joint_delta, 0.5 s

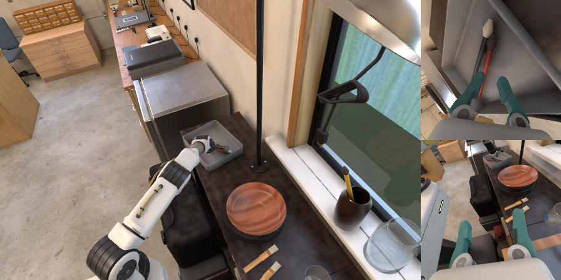R joints 80 22 71 145 59 52 34, 322 -53 248, 10 89 -45, 99 -9 6, 72. L joints 34 78 -30 50 39 25 -115, 491 676 64, 31 48 -82, -69 -49 -54, 22. Torso joints 724. Camera 299 -168 987, 15 69 -70, 93 -34 -13

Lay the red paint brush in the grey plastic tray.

R501498502500501501501500 L420254483794515474416550
